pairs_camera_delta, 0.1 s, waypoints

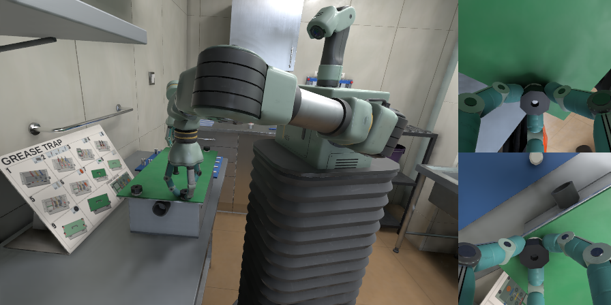R -240 -34 1053, -6 95 31, 42 31 -86, 23, tips 0 -19 145, 17 8 146, -17 12 146. L -123 110 648, -7 95 31, 54 -23 81, 24, tips 0 20 146, 16 -12 146, -18 -9 146. Base. Camera 492, 7 -95 -32

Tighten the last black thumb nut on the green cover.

R: position x=-1 y=-1 z=-2 rotation rx=-1.2 ry=+16.5 rz=+5.9 grip=-15 thumb thumb_x=+0 thumb_y=+19 thumb_z=-11 index index_x=-31 index_y=-8 index_z=-18 middle middle_x=+25 middle_y=-20 middle_z=-19 | L: position x=+0 y=-2 z=+1 rotation rx=-1.2 ry=+16.9 rz=+5.5 grip=-14 thumb thumb_x=+0 thumb_y=-22 thumb_z=-12 index index_x=-24 index_y=+24 index_z=-20 middle middle_x=+28 middle_y=+14 middle_z=-18 | base forward=+0 left=+0 turn_left=+0.0
